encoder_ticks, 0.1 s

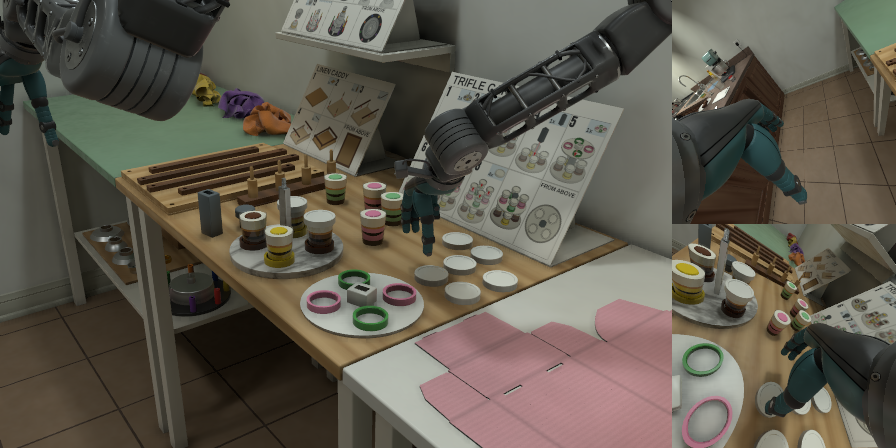R joints -45 13 -26 105 -54 -62 104, 150 -213 76, 0 0 -100, 65 -76 0, 77, tips 15 1 124, 24 93 126, 7 92 125, -10 41 66. L joints 28 15 -32 82 9 -66 31, 632 148 282, 0 0 -100, -100 0 0, 96, tips 15 12 123, 21 -106 124, 4 -106 125, -13 -107 122. Torso joints 768. Base. Camera -246 750 551, 46 -79 -40, -87 -50 -1
1535,2191,1751,3237,1431,1346,3233,77,15,1,124,24,93,126,7,92,125,-10,41,66,2366,2221,1683,2976,2146,1297,2400,96,15,12,123,21,-106,124,4,-106,125,-13,-107,122,768,0,0,2048

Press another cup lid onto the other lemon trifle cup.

1550,2198,1725,3181,1424,1323,3329,77,15,0,124,24,93,126,7,93,125,-10,41,65,2366,2222,1683,2978,2146,1296,2400,96,15,12,123,21,-106,124,4,-106,125,-13,-107,122,767,0,0,2048
